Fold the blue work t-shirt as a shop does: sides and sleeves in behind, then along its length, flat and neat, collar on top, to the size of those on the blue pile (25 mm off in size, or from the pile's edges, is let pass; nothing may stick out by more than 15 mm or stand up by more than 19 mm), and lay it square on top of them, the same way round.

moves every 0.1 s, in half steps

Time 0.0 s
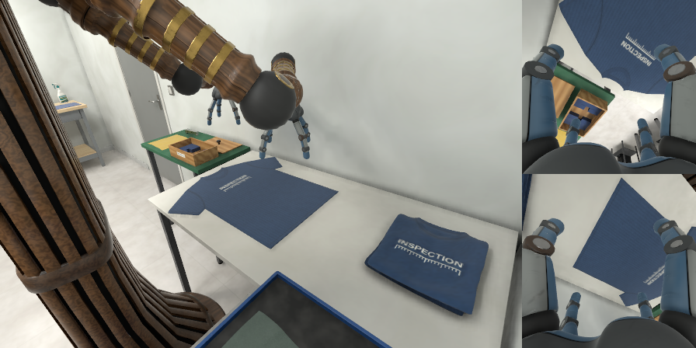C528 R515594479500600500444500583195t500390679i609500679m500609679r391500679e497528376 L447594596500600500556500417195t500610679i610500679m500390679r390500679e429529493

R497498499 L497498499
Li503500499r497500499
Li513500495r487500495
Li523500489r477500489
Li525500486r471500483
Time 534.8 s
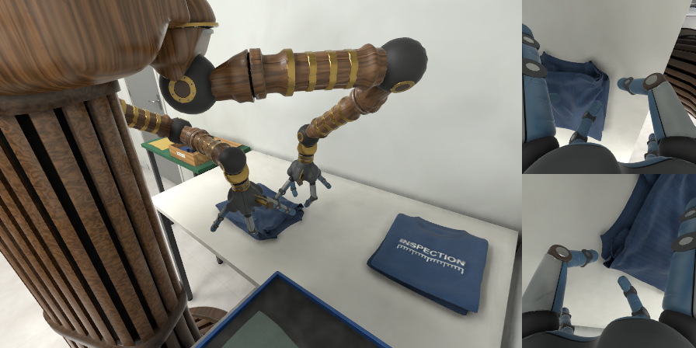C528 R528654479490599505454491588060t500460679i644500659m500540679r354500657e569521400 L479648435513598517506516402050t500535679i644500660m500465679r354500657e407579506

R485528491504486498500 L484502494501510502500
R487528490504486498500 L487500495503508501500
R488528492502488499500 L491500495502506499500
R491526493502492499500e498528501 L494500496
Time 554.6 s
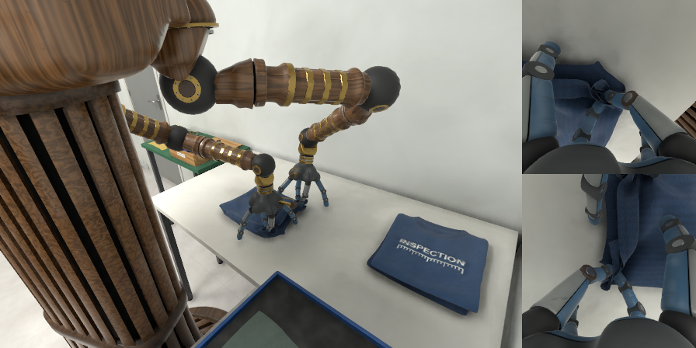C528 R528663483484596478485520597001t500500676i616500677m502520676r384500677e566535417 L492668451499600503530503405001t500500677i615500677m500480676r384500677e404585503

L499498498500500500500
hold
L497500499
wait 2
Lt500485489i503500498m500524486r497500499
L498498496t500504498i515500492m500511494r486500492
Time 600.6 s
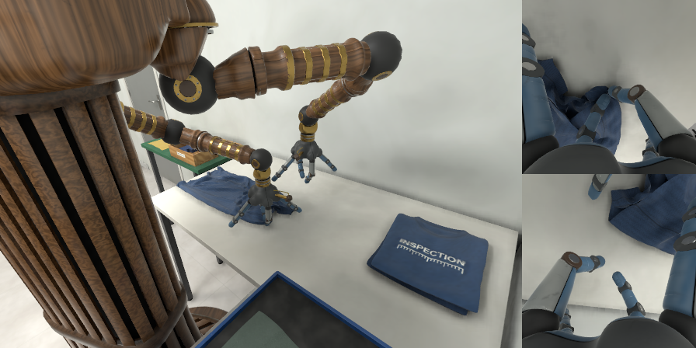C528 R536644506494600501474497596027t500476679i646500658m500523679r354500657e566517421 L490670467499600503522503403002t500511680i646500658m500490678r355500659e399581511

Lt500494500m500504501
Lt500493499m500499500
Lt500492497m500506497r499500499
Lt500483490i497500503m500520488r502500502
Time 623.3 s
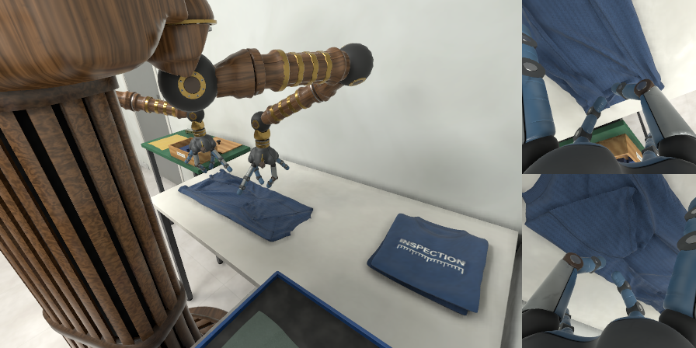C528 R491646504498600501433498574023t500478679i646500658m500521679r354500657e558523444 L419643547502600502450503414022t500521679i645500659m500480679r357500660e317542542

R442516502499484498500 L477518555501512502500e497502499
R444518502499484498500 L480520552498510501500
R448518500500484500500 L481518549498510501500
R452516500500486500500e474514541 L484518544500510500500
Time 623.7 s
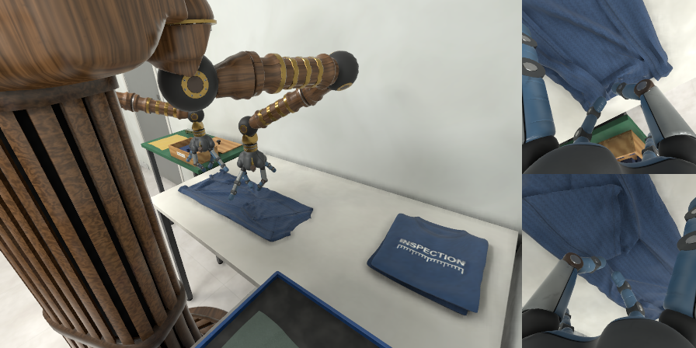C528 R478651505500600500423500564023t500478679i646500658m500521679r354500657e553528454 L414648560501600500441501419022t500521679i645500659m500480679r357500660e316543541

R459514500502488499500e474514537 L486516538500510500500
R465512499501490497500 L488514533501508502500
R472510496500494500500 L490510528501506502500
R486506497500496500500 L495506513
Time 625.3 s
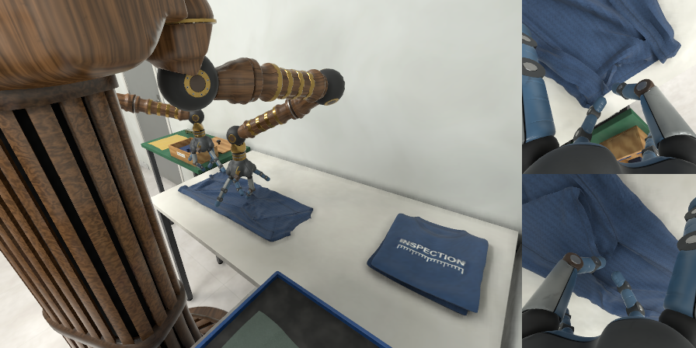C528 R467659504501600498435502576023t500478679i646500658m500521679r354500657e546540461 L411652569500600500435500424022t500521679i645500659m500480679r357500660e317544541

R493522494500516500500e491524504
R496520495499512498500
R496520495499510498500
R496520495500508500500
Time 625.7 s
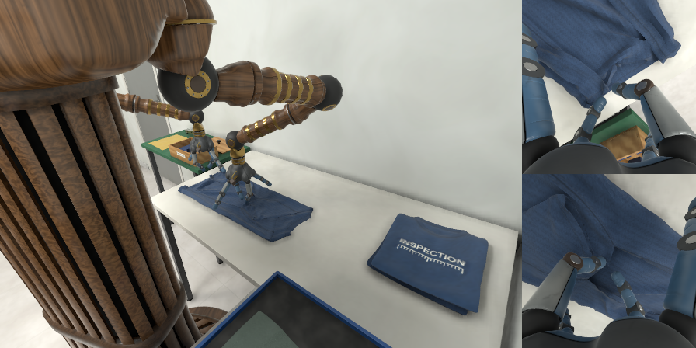C528 R465665503502600497445503584023t500478679i646500658m500521679r354500657e545545461 L411652569500600500435500424022t500521679i645500659m500480679r357500660e317545541

R498518496500506500500
R498516496500504500500
R499514498500502500500
R499510498500502500500
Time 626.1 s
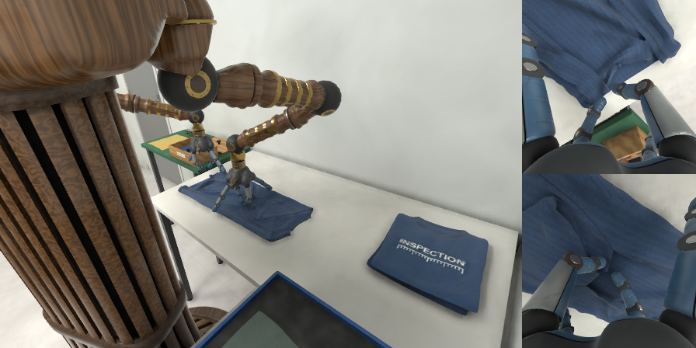C528 R465669502501600497448503586023t500478679i646500658m500521679r354500657e544548460 L411652569500600500435500424022t500521679i645500659m500480679r357500660e317545541

R499504498
hold
R499500498
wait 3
R500498496t500505500m500496500
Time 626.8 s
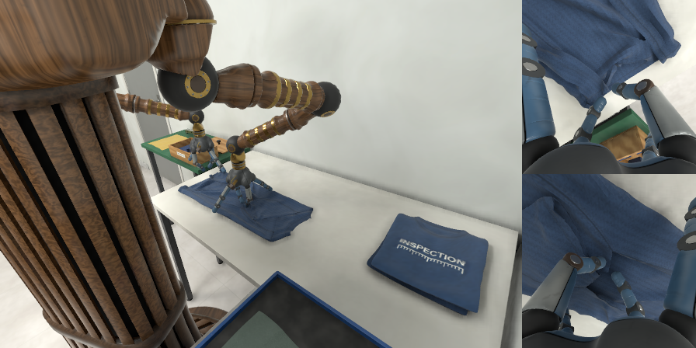C528 R465669502501600497449503586023t500478679i646500658m500521679r354500657e544549460 L411652569500600500435500424022t500521679i645500659m500480679r357500660e317545541

R503498492
R505498491t500505500m500495500
R503498492t500505500m500495500
R503498492t500505500m500495500
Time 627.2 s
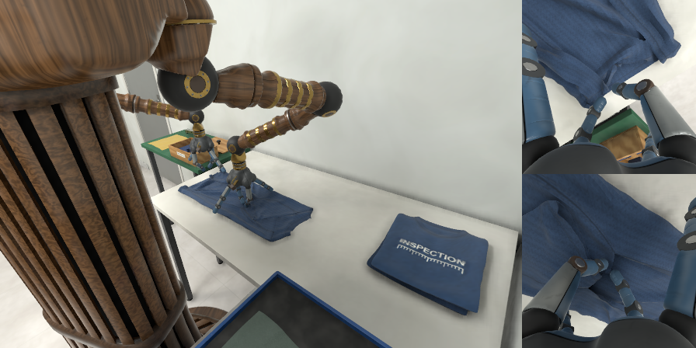C528 R466669501501600497449503586013t500484679i646500658m500517679r354500657e545549459 L411652569500600500435500424022t500521679i645500659m500480679r357500660e317545541

R505500491t500505500m500495500
R504500490t500505500m500494500
R503498492t500505500m500494500
R500498496t500505500m500494499
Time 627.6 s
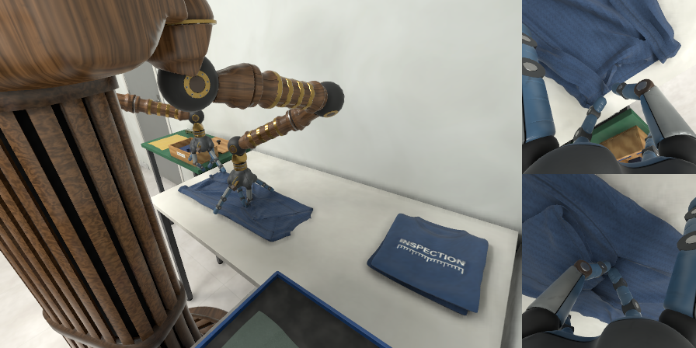C528 R467669500501600497449503586000t500491679i646500658m500511680r354500657e546549458 L411652569500600500435500424022t500521679i645500659m500480679r357500660e317545541

Rt500505500m500493501
Rt500507500m500492500
Rm500491499
Rt500512493i497500503m501481491r503500503
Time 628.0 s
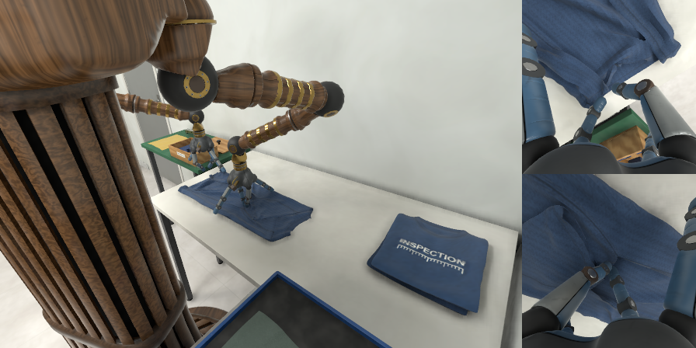C528 R467669500501600497449503586000t500494681i646500658m499508683r354500657e546549458 L411652569500600500435500424022t500521679i645500659m500480679r357500660e317545541

Rt500520487i493500506m501468481r507500506
Rt500527481i493500506m501458471r507500506
Ri492500506r508500506
R501498497t500526482i494500505m500460472r506500505 L499498498500498500500t500503500m500497500
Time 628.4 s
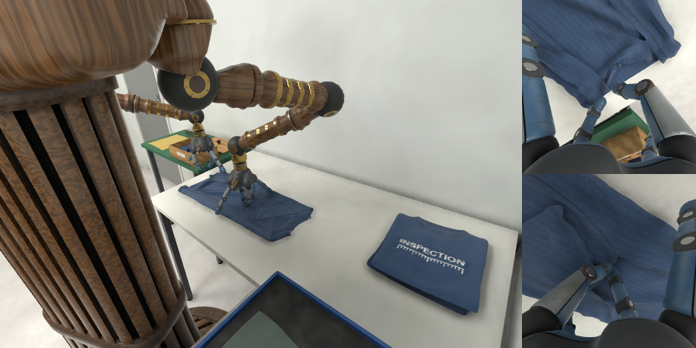C528 R467669500501600497449503586000t500494680i638500664m500507682r362500664e546549458 L411652569500600500436500424022t500521679i645500659m500480679r357500660e317545541

R501494497t500516488i498500501m500472481r502500501 L499502503500494500500t500504500m500496500
R499488498500502500500t500497496i505500496m500497493r495500496 L501506508500490500500
R499482498500504500500t500484499i506500495m501509494r494500495 L502508510500486500500
R500478500502506499500t500484500i507500494m501518497r488500490 L503510512501486502500e519504503
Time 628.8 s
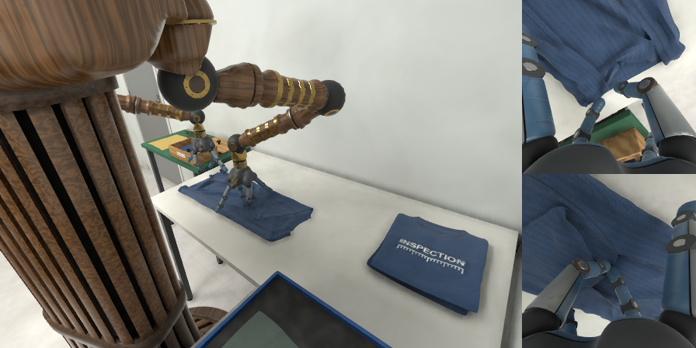C528 R467666500501600497451503587003t500486678i639500664m500508677r361500664e547548457 L412653571500600500442500418029t500525679i645500659m500476679r357500660e318546541

R500476500503508501500m501518501r491500492 L504512514501484502500
R498476501503510501500t500493500i505500496m500513502e508488494 L504514514500484500500
R499478503503514501500i503500497e507490495 L503516512502484499500
R499478503503514503500r497500497 L502518510502484499500
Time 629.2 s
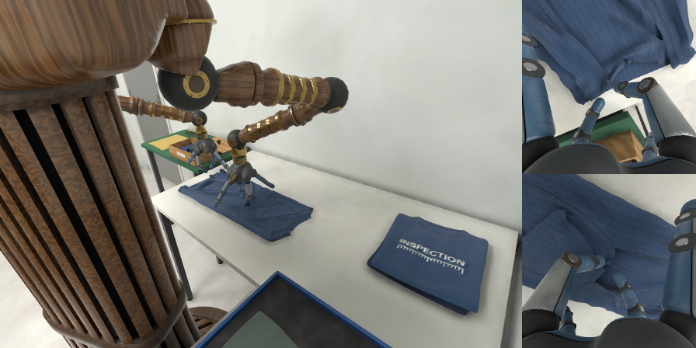C528 R467661500500600499459501591029t500476679i640500663m500524678r357500660e548545456 L413657574500600500453500412029t500525679i645500659m500476679r357500660e321548541

R500478504505516502500i505500496 L500520506500486500500
R501480508505520502500i507500494 L502520504500490500500
R500482511505524502500i508500493 L502520499502492499500
R500484515507526501500i505500496 L499522498502492499500
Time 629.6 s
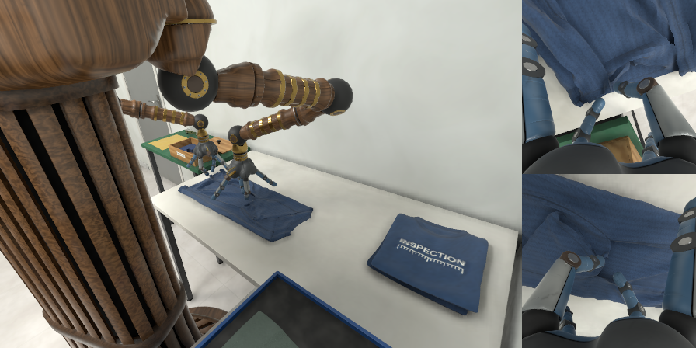C528 R467657503499600503474497596029t500475679i643500660m500524678r357500660e551546452 L413662575500600500460500408029t500525679i645500659m500476679r357500660e323551540

R501486517509526501500i504500497 L497522499500492500500
R501486519510528502500 L497520499500494500500
R501488519510528502500i501500499e501512491 L498518496
R500490520509526501500 L498516496502498499500
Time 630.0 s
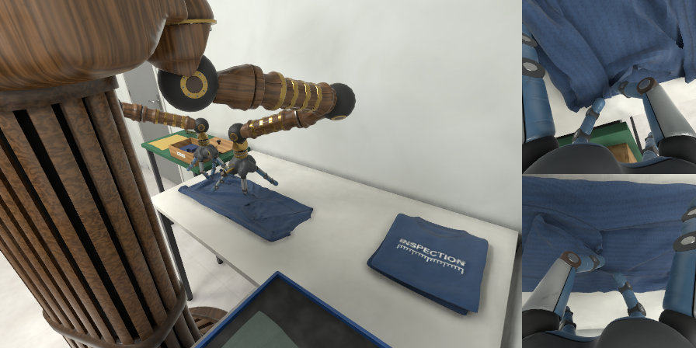C528 R468655508499599510495490599029t500475679i645500658m500524678r357500660e552549448 L413667575500600500463500407029t500525679i645500659m500476679r357500660e324555540

R499492518508522499500 L499514498
R498496512506518500500 L499510498500498500500
R500498504i502500498 L501504497
R500498500 L501500497e510498502
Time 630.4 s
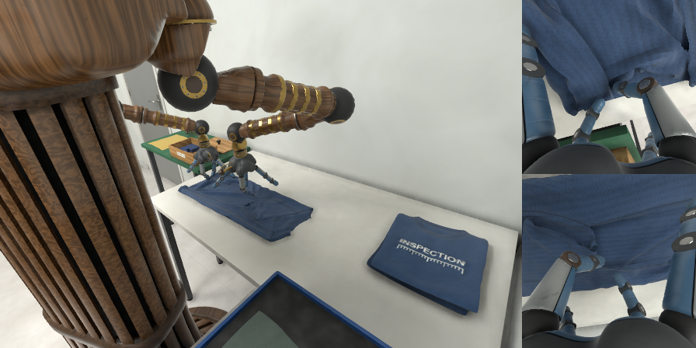C528 R468654510500599513505487599029t500475679i644500659m500524678r357500660e551552448 L413669575500600500465500407029t500525679i645500659m500476679r357500660e324557539

hold
hold
Ri503500497 Lt500497500m500503500r497500497
Lt500495500m500505500
Lt500495500
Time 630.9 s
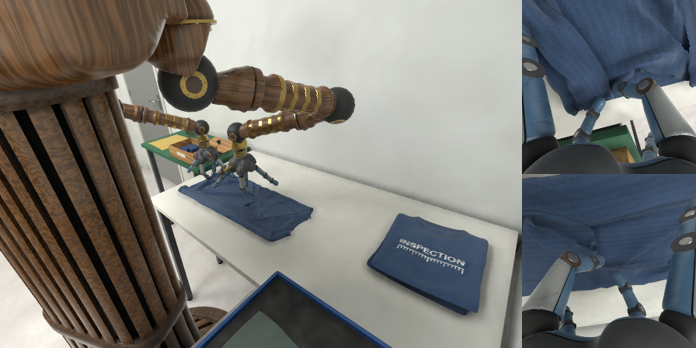C528 R468654510500599514505486599029t500475679i644500660m500524678r357500660e551552448 L413669575500600500464500407025t500522679i645500659m500478679r357500660e325556539

Lt500495500m500505500r497500497
Lt500495500m500505500
Lt500495500m500505500
Lt500495500m500506500
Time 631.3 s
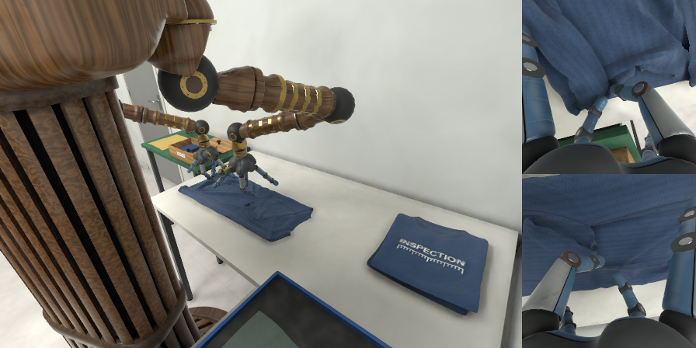C528 R468654510500599514505486599029t500475679i644500660m500524678r357500660e551552448 L413669575500600500464500407015t500517679i645500659m500482679r358500661e325556539

Lt500495500m500506500
Lt500495500m500506500
Lt500495500m500507499
Lt500494500m500507500
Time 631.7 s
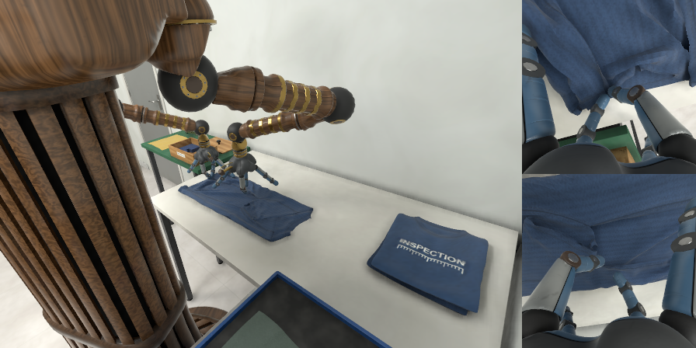C528 R468654510500599514505486599029t500475679i644500660m500524678r357500660e551552448 L413669575500600500464500407003t500511679i645500659m500488680r358500661e325556539

Lt500494499m500508501
Lt500492500m500509500
Lt500490497m500511495
Lt500482489i498500502m500526486r499500499
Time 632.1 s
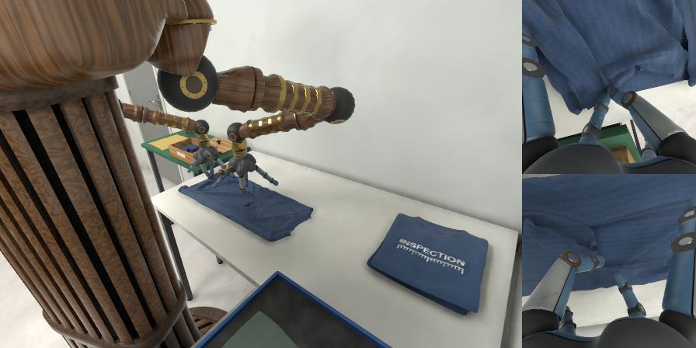C528 R468654510500599514505486599029t500475679i644500660m500524678r357500660e551552448 L413668575500600500464500407000t500509682i645500659m500492683r358500661e325556539

Lt500474481i494500505m500539475r503500503
Lt500475481i490500508m500541472r507500505
Li491500507r508500506
Li492500506r508500506
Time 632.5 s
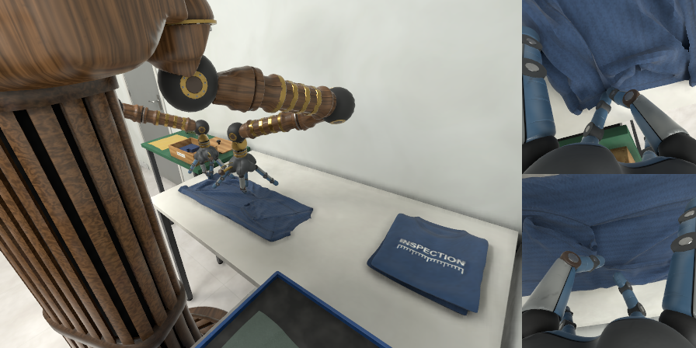C528 R468654510500599514505486599029t500475679i644500660m500524678r357500660e551552448 L413669575500600500464500407000t500507680i637500665m500496681r365500666e325556539

Li492500506r508500505
Li492500505r507500505
Li494500504r504500503
Li498500501r505500503
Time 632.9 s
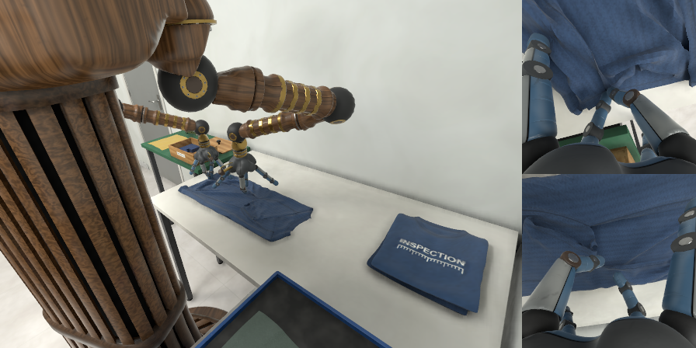C528 R468654510500599514505486599029t500475679i644500660m500524678r357500660e551552448 L413669575500600500464500407000t500508680i628500672m500495681r372500671e325556539

Li496500502r500500499
hold
Li496500502
Li496500502
Li496500502
Li496500502
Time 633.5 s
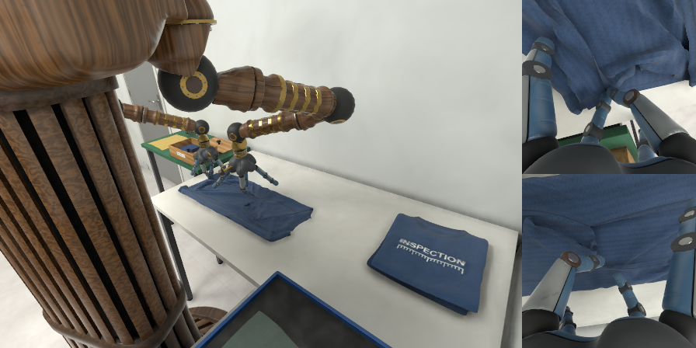C528 R468654510500599514505486599029t500475679i644500660m500524678r357500660e551552448 L413669575500600500464500407000t500508680i621500675m500495681r378500675e325556539

Li496500502
hold
Li497500501
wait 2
L499494498i498500500
L499490498
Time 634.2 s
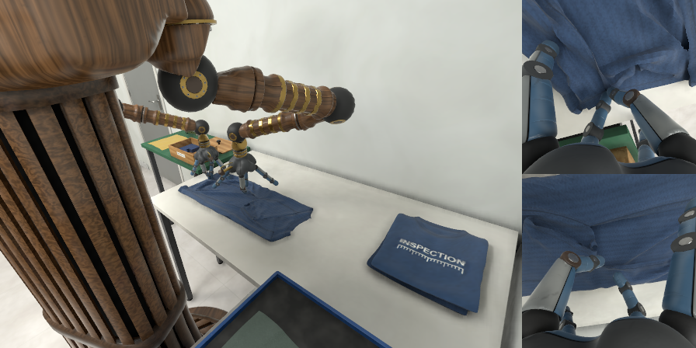C528 R468654510500599514505486599029t500475679i644500660m500524678r357500660e551552448 L413669575500600500464500407000t500508680i617500677m500495681r378500675e325556539

L499486498
L499482498
L497480499
L497480499
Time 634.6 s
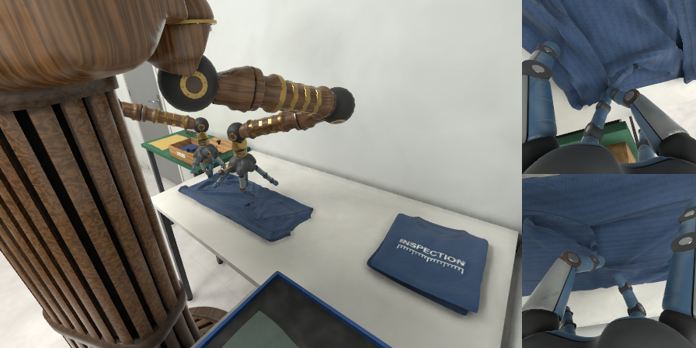C528 R468654510500599514505486599029t500475679i644500660m500524678r357500660e551552448 L413665575500600500464500407000t500508680i615500677m500495681r378500675e323554540

L499484498
L499488498
hold
L499496498t500498498i507500498m500501499r490500494
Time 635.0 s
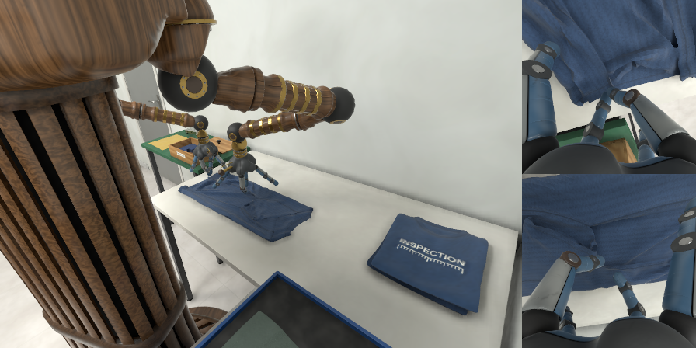C528 R468654510500599514505486599029t500475679i644500660m500524678r357500660e551552448 L413663575500600500464500407000t500508680i615500677m500495681r378500675e323553540

Li517500492m500499497r484500489
Lt500499498i521500488m500499497r482500487
Lt500495497i517500489m500505494r486500489
Lt500495497i505500497m500508494r494500495
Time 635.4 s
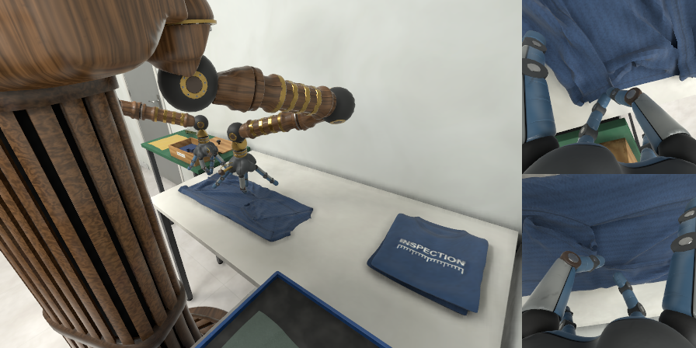C528 R468654510500599514505486599029t500475679i644500660m500524678r357500660e551552448 L413662575500600500464500407000t500507679i635500667m500491681r364500666e323553540

Lt500497499m500507496
Lt500497499i497500502m500507496
Li500500499r496500497
R500498500500502500500t500497500m500504500 Lt500499498i502500498m500506496r495500496
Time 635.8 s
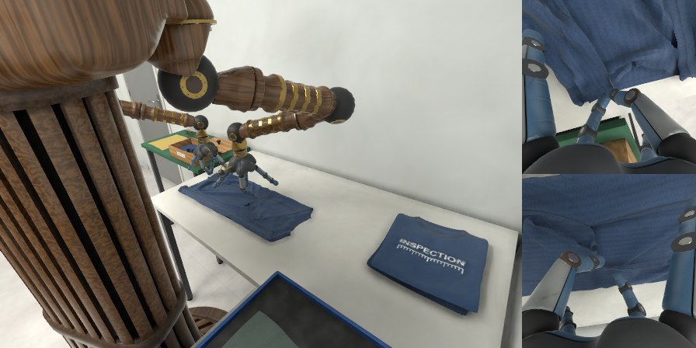C528 R468654510500599514505486599029t500475679i644500660m500524678r357500660e551552448 L413662575500600500464500407000t500506679i634500667m500491680r366500667e323553540

R499498507498506501500t500491500m500509500 L499494498500496500500t500507500i505500496m500498498
R500500515497510499500t500489500m500512500 L497488499500492500500t500519502i508500494m500483500r492500493
R501502523496514500500 L497482499500490500500t500529501i509500493m500472502r491500492
R499502529494516500500 L497478499500488500500t500523500i508500494m500474500r491500492e499488503
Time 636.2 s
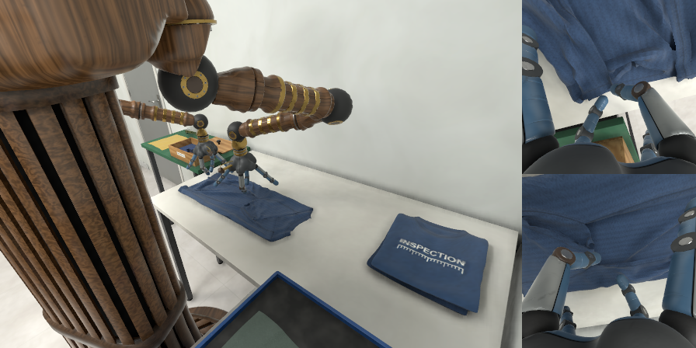C528 R468654513501599512511488599047t500466679i644500660m500533678r357500660e550553450 L413661575499600500468500405014t500518680i640500662m500484679r363500665e322552540

R500504530494516500500 L497476497502486499500t500515499e500486504
R502506532496518500500 L497476497500486500500r493500494
R502510532496518502500 L498476496500486500500t500502500
R502510530494518502500 L498474496500484500500r495500496
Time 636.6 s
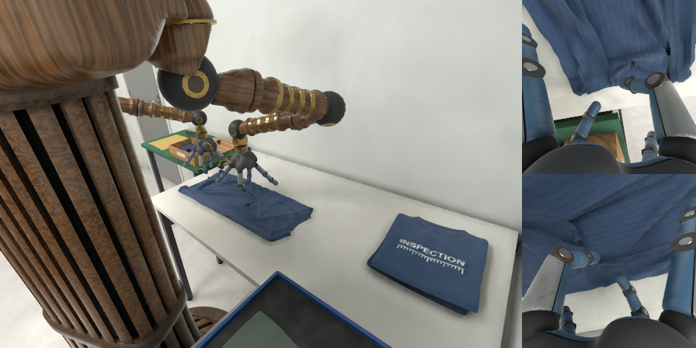C528 R469656521501600506525494597053t500464679i644500660m500537678r357500660e546556454 L413655575500600500480500402055t500537679i645500659m500463679r357500660e320549541

R504512526496518502500e482510520 L497476497500486500500t500499500m500501500
R504514526496516502500 L497478499500488500500r499500499
R506518526496514502500 L497482499500488500500
R505524522498512501500 L498484496500492500500
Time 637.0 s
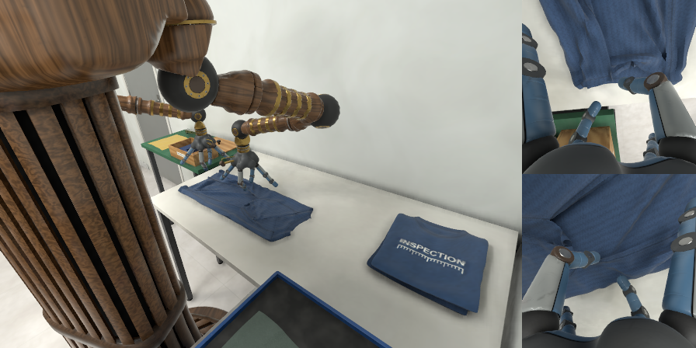C528 R470659527500600502538498593053t500464679i644500660m500537678r357500660e543558457 L412651575500600500490500401053t500537679i645500659m500464679r354500658e319548541

R504528516500508500500 L498490496500496500500
R505528511500506500500
R502526506500504500500
R498524501
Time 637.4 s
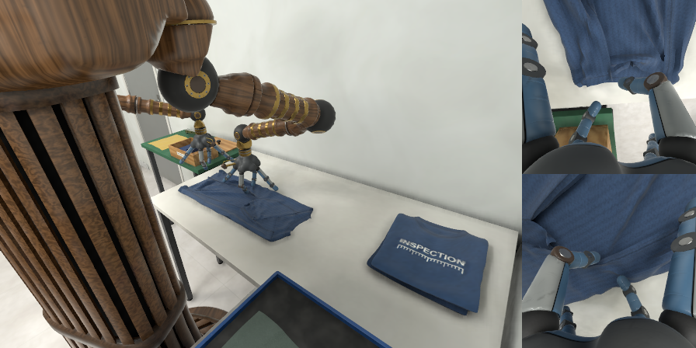C528 R471665530500600501542499591053t500464679i644500660m500537678r357500660e540563458 L412650575500600500492500400053t500537679i645500659m500464679r354500658e318547541

R499520498
R498514496
R498508496
R499502498e496496506
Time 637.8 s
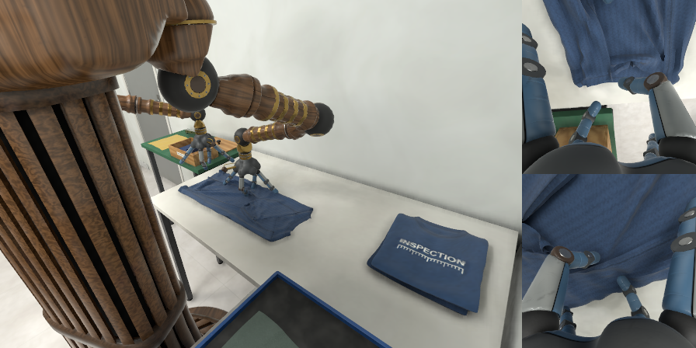C528 R471670530500600501542499591053t500464679i644500660m500537678r357500660e539565458 L412650575500600500492500400053t500537679i645500659m500464679r354500658e318547541

hold
Rm500499501
hold
hold
R500500500t500504500i502500498m500496500r498500498
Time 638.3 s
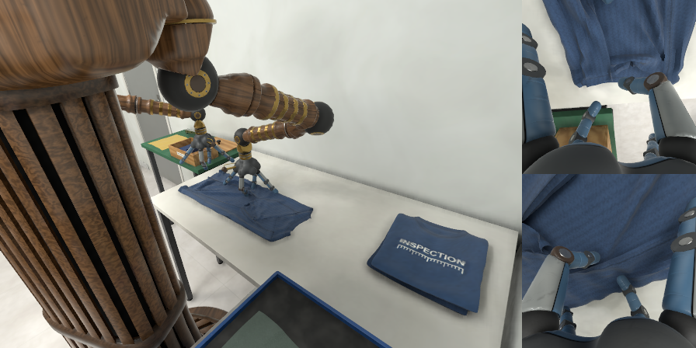C528 R471669530500600501542498591052t500464679i644500660m500536679r357500660e539564458 L412650575500600500492500400053t500537679i645500659m500464679r354500658e318547541

R502500504m500494500
R502500504t500504500
R503500503t500504500m500495500r497500497
R502500504t500504500m500495500
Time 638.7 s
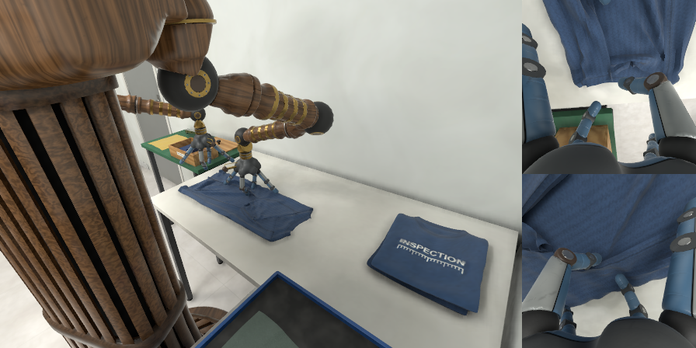C528 R471670531501600501542498591042t500468679i643500661m500530679r358500661e539564459 L412650575500600500492500400053t500537679i645500659m500464679r354500658e318547541

R502498504t500504500m500495500
R502498504t500505500m500495500
R503500503t500505500m500495500
R502500504t500505500m500495500
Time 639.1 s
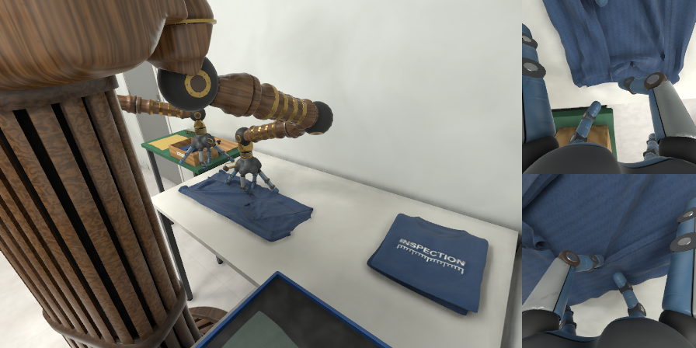C528 R472669532500600501542499591031t500474679i643500661m500525679r358500661e538564459 L412650575500600500492500400053t500537679i645500659m500464679r354500658e318547541

R502500504t500505500m500495500
R502500504t500505500m500495500
R503500503t500505500m500495500
R503500503t500505500m500495500
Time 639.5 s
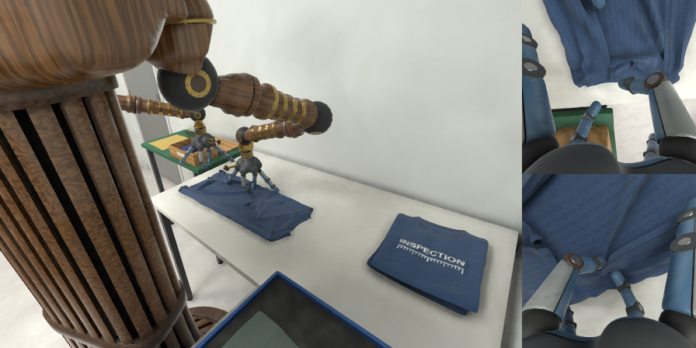C528 R472669534500600501542499591020t500480679i643500661m500519679r358500661e538564460 L412650575500600500492500400053t500537679i645500659m500464679r354500658e318547541

R502500504t500505500m500495500
R502500504t500506500m500495500
R502500506t500506499m500495500
R504500505t500506499m500495500
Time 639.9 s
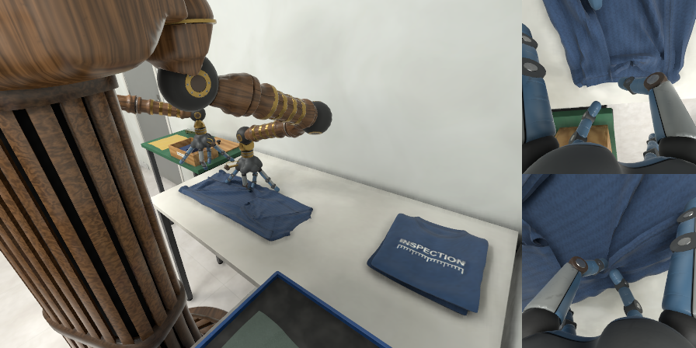C528 R473669535500600501542499591009t500485680i643500661m500513679r358500661e538564460 L412650575500600500492500400053t500537679i645500659m500464679r354500658e318547541

R503500503t500506499m500495500
Rt500506500m500495500
R500500500t500506499m500494500
Rt500503498m500495499
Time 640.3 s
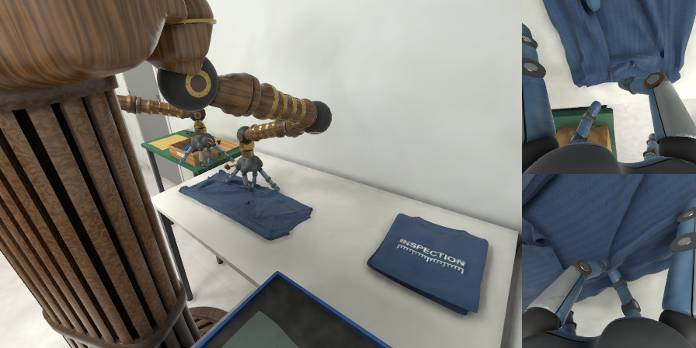C528 R473669536500600501542499591003t500488681i643500661m500511680r358500661e538563460 L412650575500600500492500400053t500537679i645500659m500464679r354500658e318547541

Rt500513492i501500499m500483490r498500498
Rt500522486i498500502m500471480r502500501
Rt500528482i494500505m500464472r505500504
Ri492500506r507500505
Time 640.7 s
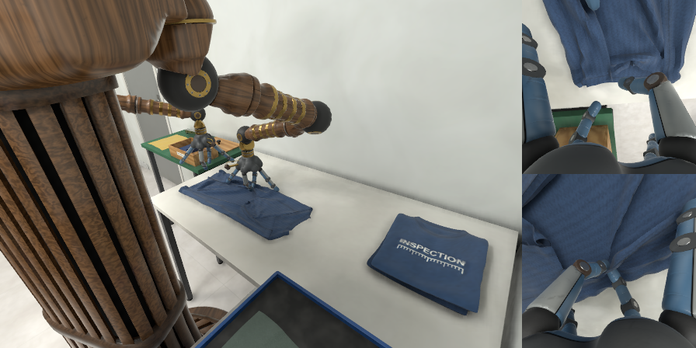C528 R473669536500600501542499591001t500489680i641500662m500509680r362500664e538563460 L412650575500600500492500400053t500537679i645500659m500464679r354500658e319547541

Ri491500506r505500504
Ri493500505m500465473r503500502
Ri492500505r501500500
Ri492500505
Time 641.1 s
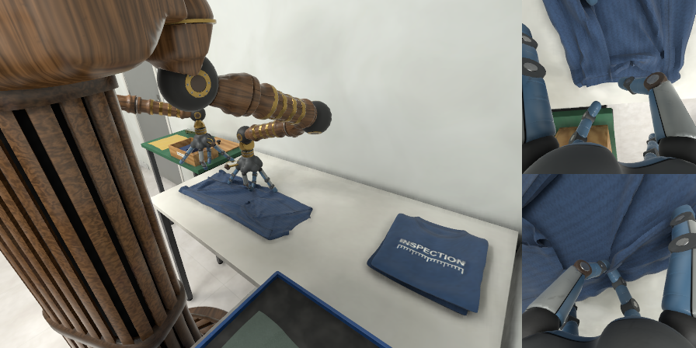C528 R473669536500600501542499591000t500489680i631500670m500509680r372500672e538563460 L412650575500600500492500400053t500537679i645500659m500464679r354500658e319547541

Rr499500499
Ri495500503
Ri496500502
R500500500i496500502
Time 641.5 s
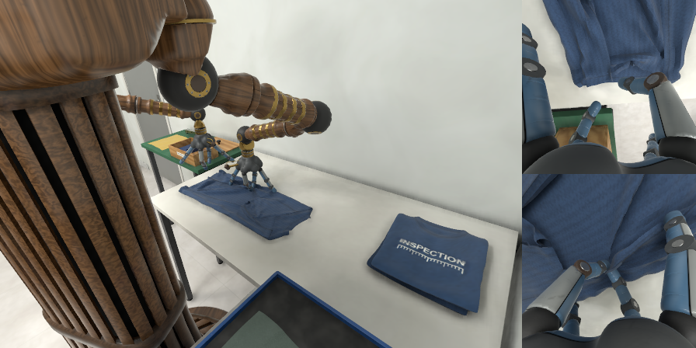C528 R473669536500600501542499591000t500489680i622500674m500509680r376500674e538563460 L412650575500600500492500400053t500537679i645500659m500464679r354500658e319547541

R499494498
R497488497i497500501
R496484495
R495482493i497500501
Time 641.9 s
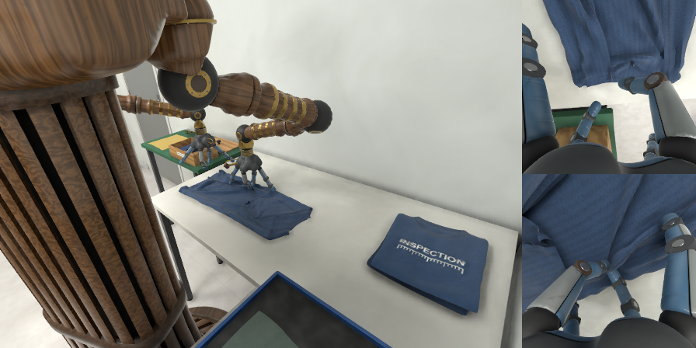C528 R472667535500600501542499591000t500489680i619500676m500509680r376500674e538563460 L412650575500600500492500400053t500537679i645500659m500464679r354500658e319547541

R495482493i497500501
R496482495i497500501e501486508
R497484497e499488509
R497488497
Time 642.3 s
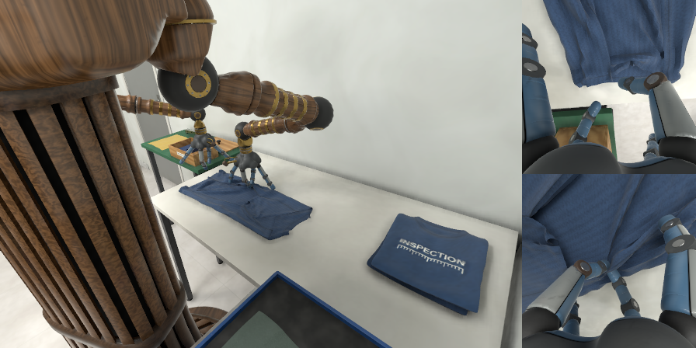C528 R472663535501600501542498591000t500489680i616500677m500509680r376500674e539560461 L412650575500600500492500400053t500537679i645500659m500464679r354500658e318547541

hold
hold
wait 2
R495496493
R491494489
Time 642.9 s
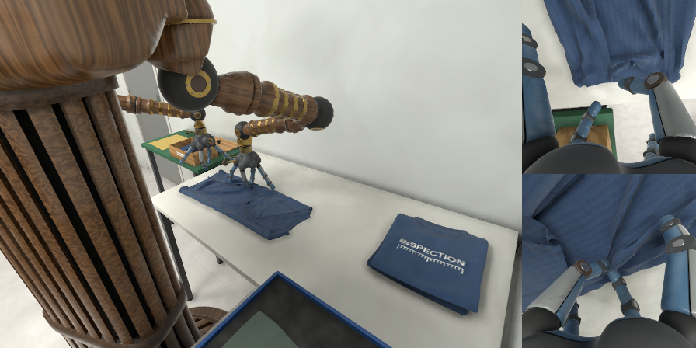C528 R471663534500600501542499591000t500489680i615500677m500509680r376500674e539560461 L412650575500600500492500400053t500537679i645500659m500464679r354500658e318547541

R490494487
R488496486
R484496483
R484498483
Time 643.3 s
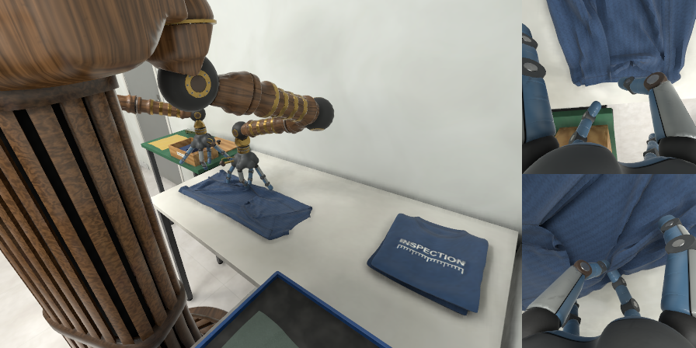C528 R469662531500600501542499591000t500489680i615500677m500509680r376500674e539561460 L412650575500600500492500400053t500537679i645500659m500464679r354500658e318547541

R484500483
R484502483
R485504485
R488508486
